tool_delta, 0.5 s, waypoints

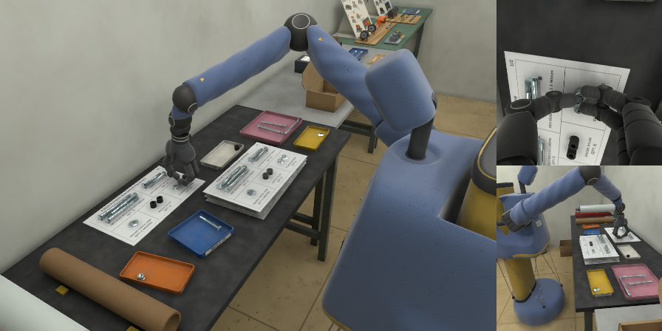R -273 861 1215, -13 99 6, 89 14 -43, 2, tips 0 -14 158, 15 11 160, -15 11 161. Base. Camera 881, -1 55 83, 100 2 0

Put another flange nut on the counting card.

R500501509500500500498t500503498i500497498m500495498 B500500500
